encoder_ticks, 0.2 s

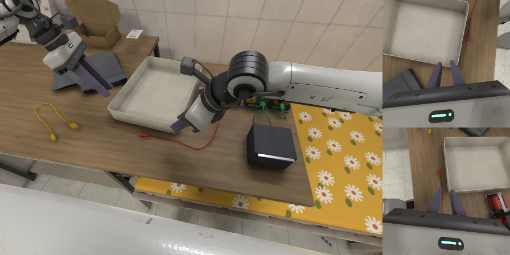R joints 84 21 -90 108 -105 57 18, 422 105 105, 16 54 -83, 95 -30 -1, 28. L joints 70 64 -62 78 -80 90 -63, 508 377 112, 6 -37 -93, -97 -24 3, 28. Torso joints 332. Base. Head 11 54. Camera 141 14 491, 57 11 -81, 19 -98 0
3003,2282,1020,3272,850,2691,2250,28,2848,2774,1342,2936,1137,3071,1329,28,332,0,0,2048,2172,2668

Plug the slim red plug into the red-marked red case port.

2976,2215,1011,3203,854,2652,2180,28,2836,2805,1349,2854,1176,3130,1129,28,333,0,0,2048,2171,2668
